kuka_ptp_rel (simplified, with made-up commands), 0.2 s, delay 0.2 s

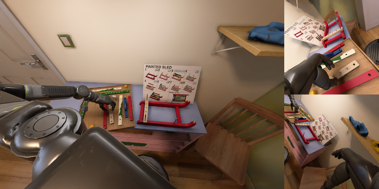R joints 74 59 -31 77 95 -103 -36, 470 -399 410, 0 0 -100, 57 82 0, 96, tips 15 -12 123, 21 106 124, 4 106 125, -13 107 122, -28 104 102. L joints 79 109 -119 111 123 -27 -70, 228 455 65, 0 0 -100, -78 63 0, 32, tips 15 -23 125, 24 -70 126, 6 -71 125, -10 -40 66, -22 -40 59. Torso joints 363. Base. Head 34 49. Camera 57 45 653, 54 37 -75, 57 -82 0

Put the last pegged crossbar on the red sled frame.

L: PTP_REL {A1 -0.07, A2 -0.38, A3 -0.01, A4 -0.08, A5 -0.08, A6 0.25, A7 0.27}
